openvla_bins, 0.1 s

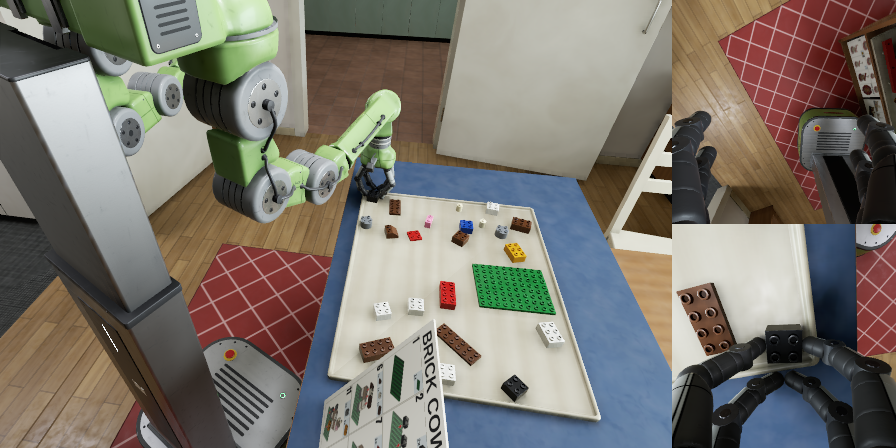R 114 -99 1184, -1 76 65, -95 -22 24, 31, tips 18 -23 147, 18 24 147, -18 8 147, -18 -8 146. L -356 -359 1316, -1 76 65, 81 39 -44, 126, tips 18 74 147, 18 -74 147, -18 -74 147, -18 74 147. Base. Camera 1580, 1 -76 -65

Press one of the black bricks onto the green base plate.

128 128 128 128 128 128 42 128 133 126 128 121 126 128 123 126 128 131 126 128 128 128 128 128 128 255 128 128 128 128 128 128 128 128 128 128 128 128 128 128 128
